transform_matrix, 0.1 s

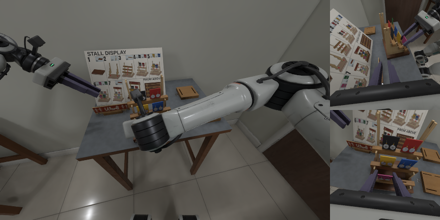R 456 87 887, 69 22 -69, 31 -95 0, 53. L 544 301 972, 15 -69 -70, -98 -22 0, 20. Base. Head 1 44. Camera 152 1 1246, 72 1 -69, 1 -100 0
right matrix: 0.659 0.306 0.687 0.456 0.211 -0.952 0.222 0.087 0.722 -0.001 -0.692 0.887; gripper: 0.053
left matrix: 0.158 -0.975 0.154 0.544 -0.686 -0.220 -0.693 0.301 0.710 0.004 -0.704 0.972; gripper: 0.020
base: 0.000 0.000 0.000
head: 0.010 0.767

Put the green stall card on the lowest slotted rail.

right matrix: 0.659 0.306 0.687 0.456 0.211 -0.952 0.222 0.087 0.722 -0.001 -0.692 0.888
left matrix: 0.157 -0.975 0.154 0.544 -0.686 -0.220 -0.693 0.301 0.710 0.003 -0.704 0.972
